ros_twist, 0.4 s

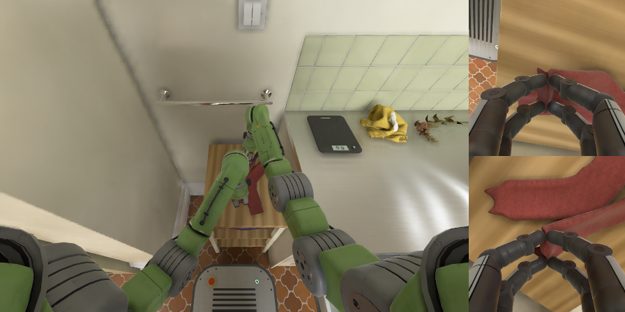R 614 -78 159, -2 3 -100, -73 68 4, 0, tips 19 -9 146, 18 7 145, -18 7 145, -18 -8 145. L 408 -19 157, 2 -6 -100, 97 24 0, 0, tips 18 9 145, 18 -7 145, -18 -9 145, -18 8 145. Base. Head 0 53. Camera 108 -1 844, 60 0 -80, 0 -100 0

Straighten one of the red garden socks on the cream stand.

right_twist: {linear: {x: 0.001, y: -0.132, z: -0.042}, angular: {x: 0.00, y: -0.01, z: -0.03}}
right_gripper: {position: 0.000}
right_thumb: {thumb_x: 0.000, thumb_y: 0.000, thumb_z: 0.000}
right_index: {index_x: 0.000, index_y: 0.000, index_z: 0.000}
right_middle: {middle_x: 0.000, middle_y: 0.000, middle_z: 0.000}
right_ring: {ring_x: 0.000, ring_y: 0.000, ring_z: 0.000}
left_twist: {linear: {x: 0.001, y: -0.121, z: -0.042}, angular: {x: -0.10, y: -0.01, z: -0.04}}
left_gripper: {position: 0.000}
left_thumb: {thumb_x: 0.000, thumb_y: 0.000, thumb_z: 0.000}
left_index: {index_x: 0.000, index_y: 0.000, index_z: 0.000}
left_middle: {middle_x: 0.000, middle_y: 0.000, middle_z: 0.000}
left_ring: {ring_x: 0.000, ring_y: 0.000, ring_z: 0.000}
cmd_vel: {linear: {x: 0.000, y: 0.000}, angular: {z: 0.000}}
head: {pan: 0.00, tilt: 0.00}
